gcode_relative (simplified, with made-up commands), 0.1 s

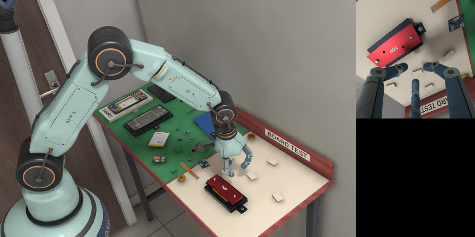R 506 75 76, 7 7 -100, 55 83 10, 39, tips 0 -27 146, 24 14 146, -24 14 146. Base. Camera 400 -815 959, -3 81 -59, 98 -9 -18

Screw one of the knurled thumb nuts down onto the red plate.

G91 G1 X10.0 Y21.3 Z0.2 A-0.9 B-2.1 C10.0 S32.1
M100 (thumb) 0.0 1.6 -0.2
M100 (index) -1.3 -0.3 -0.1
M100 (middle) 1.4 -0.4 -0.1
